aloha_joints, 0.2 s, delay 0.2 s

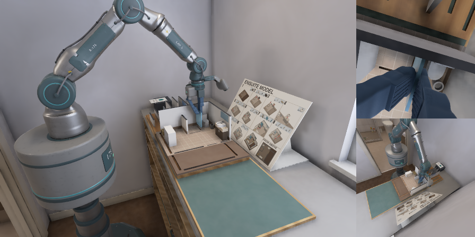R joints -18 44 93 0 42 96, 602 189 126, 1 1 -100, 98 22 1, 3. Torso joints 233. Base. Camera 432 -831 562, 5 91 -41, 99 -9 -7
[-0.319, 0.767, 1.624, 0.002, 0.733, 1.669, 0.03, 0.233, 0.000, 0.000, 0.000]

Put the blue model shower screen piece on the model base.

[-0.319, 0.778, 1.628, 0.003, 0.715, 1.669, 0.00, 0.233, 0.000, 0.000, 0.000]
